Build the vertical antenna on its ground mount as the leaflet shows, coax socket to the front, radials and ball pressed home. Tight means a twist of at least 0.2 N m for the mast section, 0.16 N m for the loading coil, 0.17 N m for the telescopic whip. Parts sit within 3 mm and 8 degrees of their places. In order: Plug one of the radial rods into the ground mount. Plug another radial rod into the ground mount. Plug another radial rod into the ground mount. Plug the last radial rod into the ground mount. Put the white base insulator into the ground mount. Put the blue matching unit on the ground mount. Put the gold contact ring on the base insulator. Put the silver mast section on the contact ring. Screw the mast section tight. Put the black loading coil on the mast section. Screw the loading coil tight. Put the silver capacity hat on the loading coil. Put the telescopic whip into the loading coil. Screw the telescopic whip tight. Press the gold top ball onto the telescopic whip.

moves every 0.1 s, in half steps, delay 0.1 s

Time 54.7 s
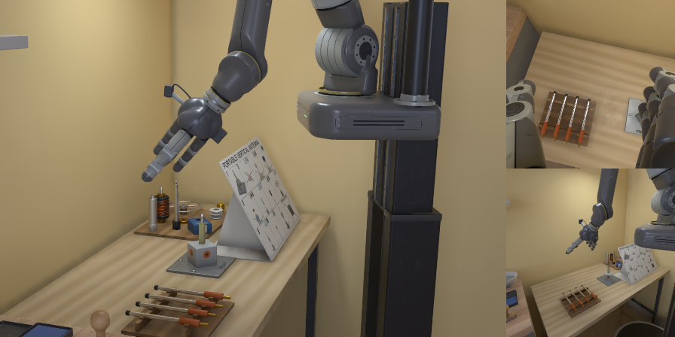C513 R452582622436576507512501599152t500408676i530590678m500590678r470590678e519435634

hold
B495500500
B483500500
B468500500
B455500499
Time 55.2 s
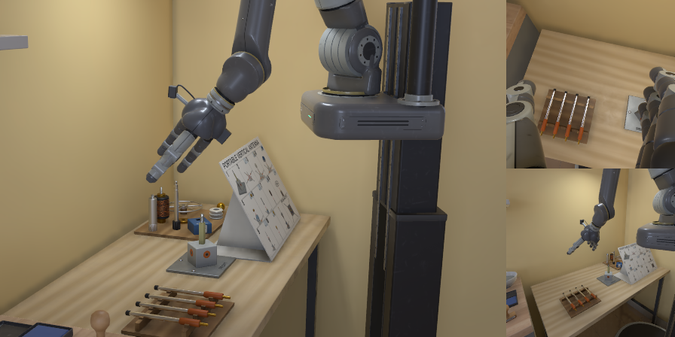C513 R459583622436577507512501599152t500408676i530590678m500590678r470590678e526435635

B449500499
B449500499
B456500499
B467500499
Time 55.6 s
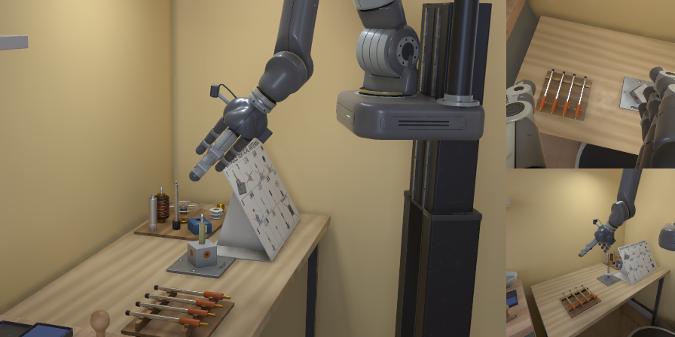C513 R481582624436576507512501599152t500408676i530590678m500590678r470590678e548435637

B482500500
hold
hold
hold
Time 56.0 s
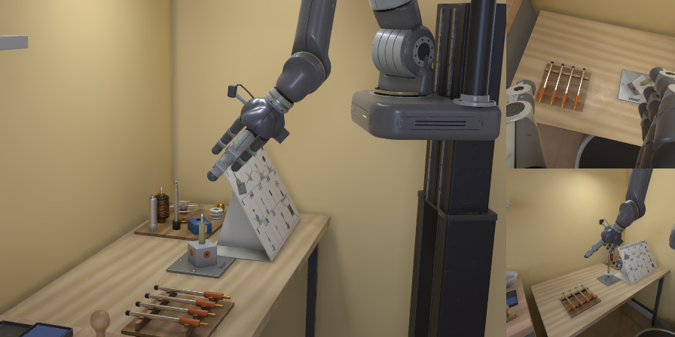C513 R486582624436576507512501599152t500408676i530590678m500590678r470590678e552435637

hold
hold
hold
Rt500501500i500499500m500499500r500499500
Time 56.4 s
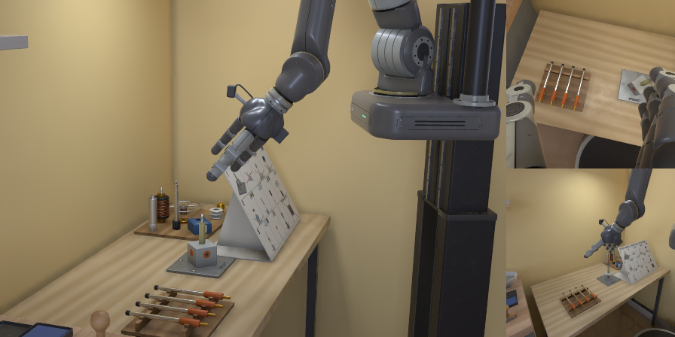C513 R485582624436576507512501599152t500408676i530590678m500590678r470590678e552435637

R503508505502492495500t500509500i500491500m500491500r500491500
R506516511505482488500t500512500i500488500m500488500r500488500
R507520517507478483500t500511499i500489499m500489499r500489499
R508522519508474480500t500508499i500490499m500490499r500490499
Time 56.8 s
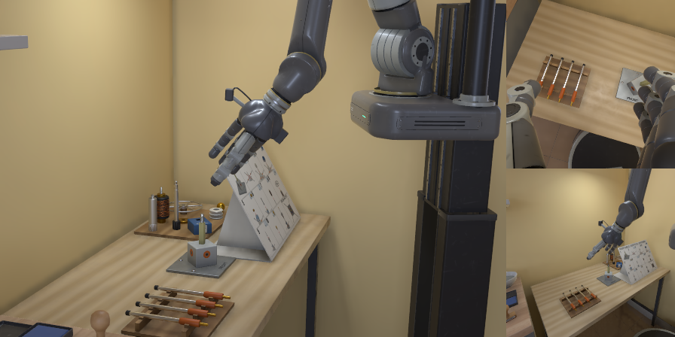C513 R486585626440580504503498600139t500417677i530580679m500580679r470580679e551435638

R510524519509470479500t500507500i500489500m500489500r500489500
R512526523508468477500t500507500i500488500m500488500r500488500
R512528527512466476500t500507500i500488500m500488500r500488500
R514530531514464475500t500507500i500488500m500488500r500488500
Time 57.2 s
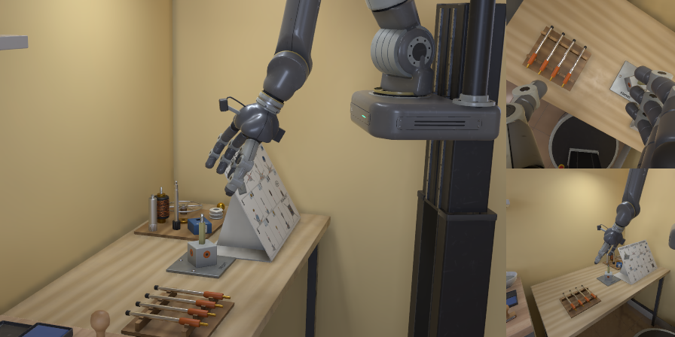C513 R489592631456590498475490596115t500426676i530565678m500565678r470565678e547435644

R515530533515462472500t500508499i500488500m500488500r500488500
R517532536516462471500t500508499i500488500m500488500r500488500
R517530541518462470500t500509499i500488500m500488500r500488500
R516530543520460469500t500510500i500488500m500488500r500488500
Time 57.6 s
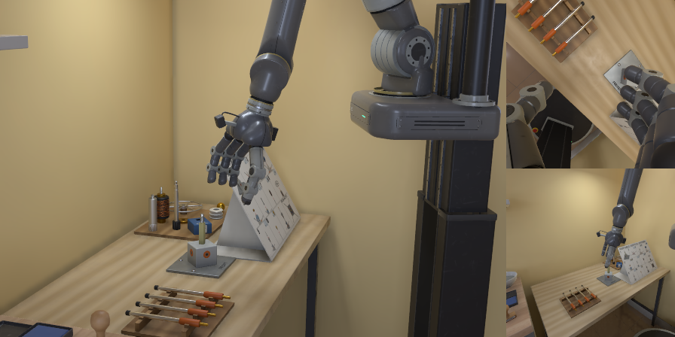C513 R493598638474596499449487585095t500434676i530553678m500553678r470553678e543437645

R517530545521460466500t500511500i500488500m500488500r500488500
R519528549523462467500t500512500i500488500m500488500r500488500
R518524551523462467500t500511500i500488500m500488500r500488500
R517524550523464467500t500512500i500488500m500488500r500488500
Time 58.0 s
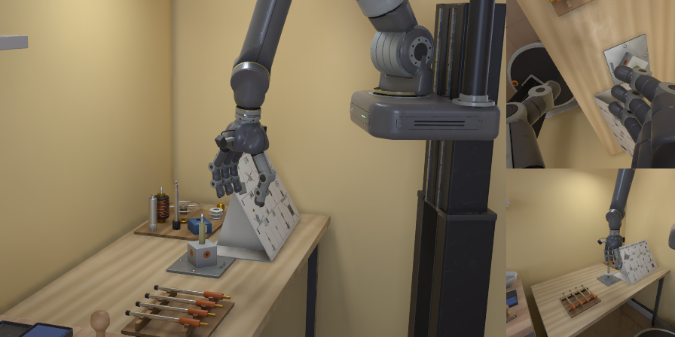C513 R498605650500599512420492560067t500447676i530537678m500537678r470537678e536445635

R514522552524466469500t500512500i500488500m500488500r500488500
R513518550524468469500t500512500i500488500m500488500r500488500
R514516547524470469500t500512500i500494500m500494500r500494500
R513514545525474471500t500512500i500495500m500495500r500495500
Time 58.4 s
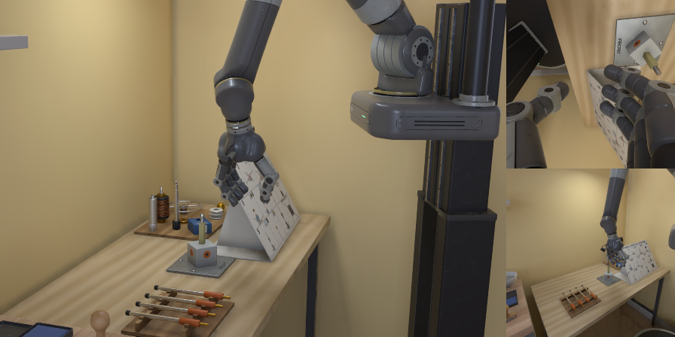C513 R501609662518593532407505538041t500460676i530524678m500524678r470524678e529455626

R512512544524476473500t500512500i500496500m500496500r500496500
R510510540521478475500t500512500
R507508535518482479500t500505500i500499500m500499500r500499500
R506506528516486483500t500507498i500495499m500495499r500495499
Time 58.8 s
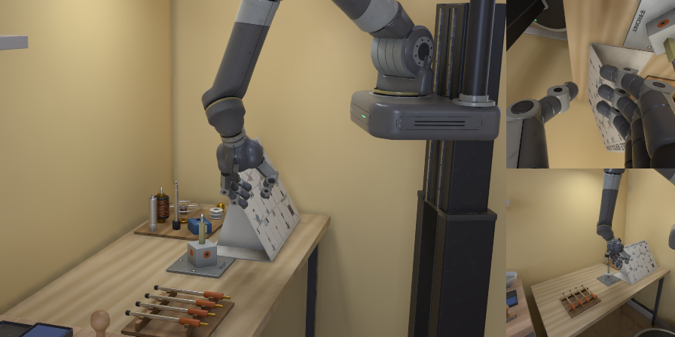C513 R504611671527584548405517525026t500471676i530521678m500521678r470521678e525463620

R504504516511492490500t500503500i500499500m500499500r500499500
Rt500505500
Ri500502500m500502500r500502500
Rt500506498i500497499m500497499r500497499
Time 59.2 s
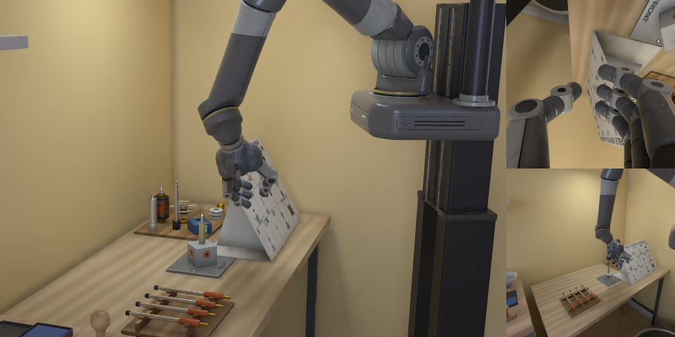C513 R504611674529579554405521521019t500476676i530519678m500519678r470519678e523469616

Rt500501500i500501500m500501500r500501500
R500508500e498506505
R500522500e498520505
R500534500e499534503
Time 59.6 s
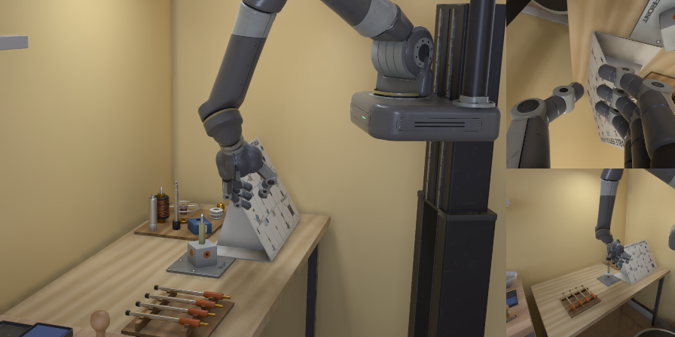C513 R504613674529579554405521521018t500478675i530519678m500519678r470519678e523469616

R500544500e497544499
R500550500e495550498
R500550500e495548498
R500540500e500538500
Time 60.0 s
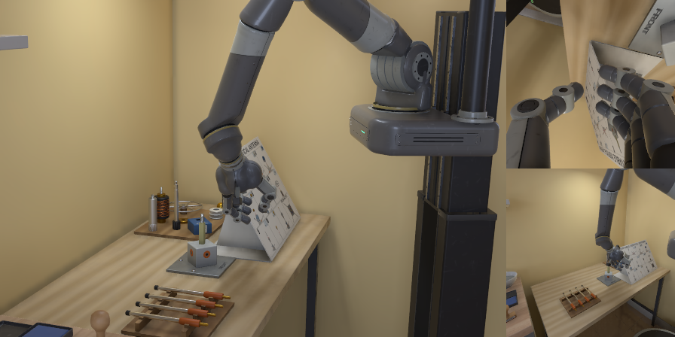C513 R504624674529579554405521521019t500478675i530520678m500520678r470520678e522481616

R500534500e503534501
R500538500e500538500
R500540500e500538500
R500538500e501538502
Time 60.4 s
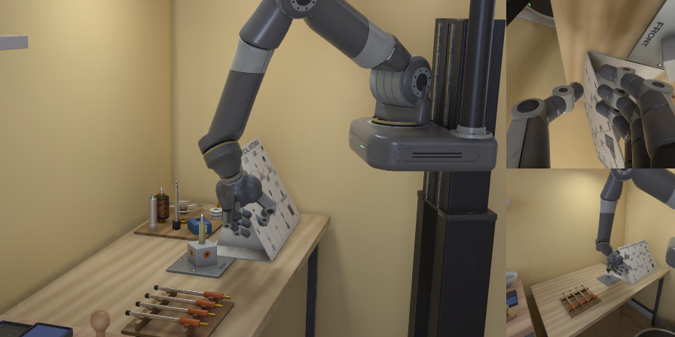C513 R504633674529579554405521521019t500478675i530520678m500520678r470520678e522490616

R500538500e503538501
R500536500e503538501
R500528500e505530502
R500516500e505518502
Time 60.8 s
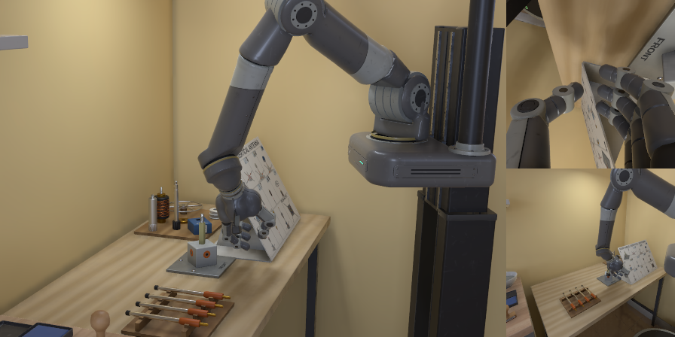C513 R504641674529579554405521521019t500478675i530520678m500520678r470520678e523498616

hold
hold
hold
hold
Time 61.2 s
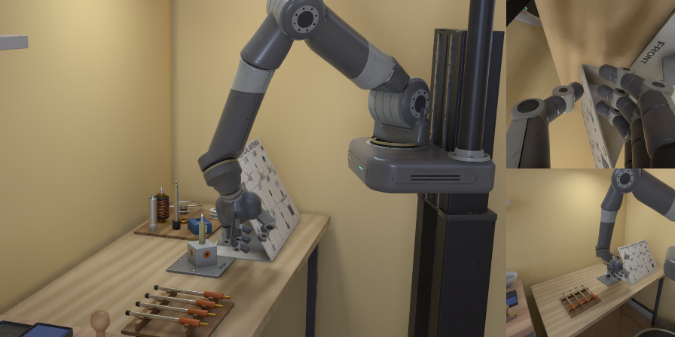C513 R504641674529579554405521521019t500478675i530520678m500520678r470520678e523499616

R501502502
R502514512
R502528526
R503534532
R504528534
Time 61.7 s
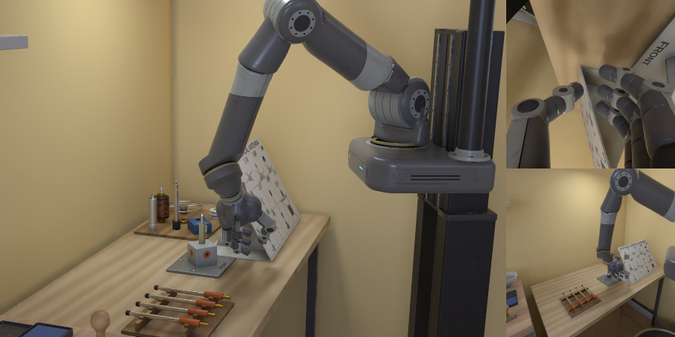C513 R504645678530579554405521521019t500478675i530520678m500520678r470520678e519503617

R508518532
R509510529
R513504520
R517502511
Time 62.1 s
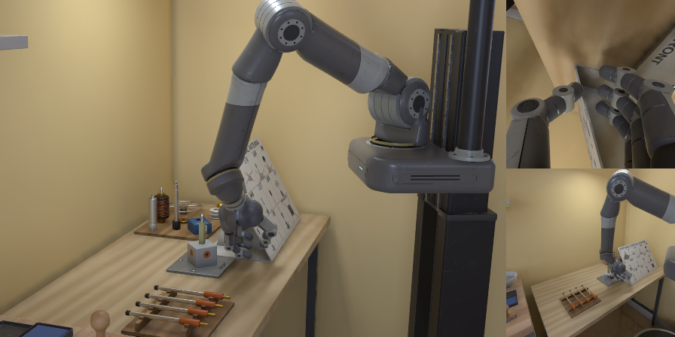C513 R506649684529579554405521521019t500478675i530520678m500520678r470520678e517505619

R521500505500498500500
R523500501
R522500499500498500500
R522500502
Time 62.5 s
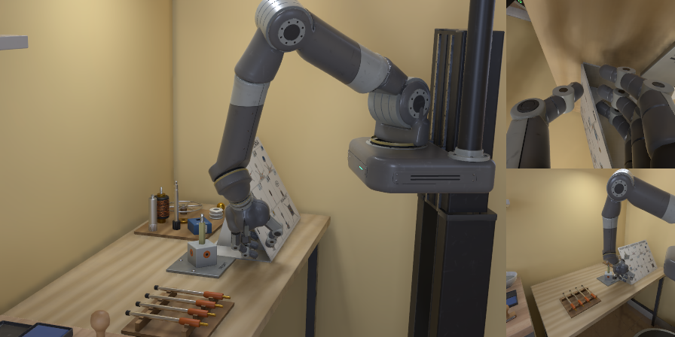C513 R511649686529579554404521520019t500478675i530520678m500520678r470520678e518504618

R522500504500498500500
R522500504
R523500501500498500500
R523500501500496500500r500499500
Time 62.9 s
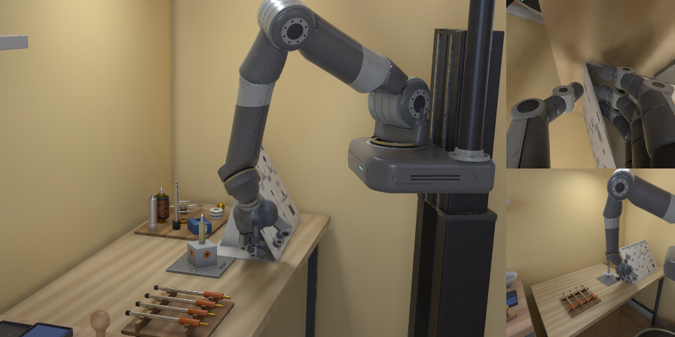C513 R515649686528579555404521519019t500478675i530520678m500520678r470521678e519504617

R522498504
R522498504500498500500
R522500504
R522500504500498500500
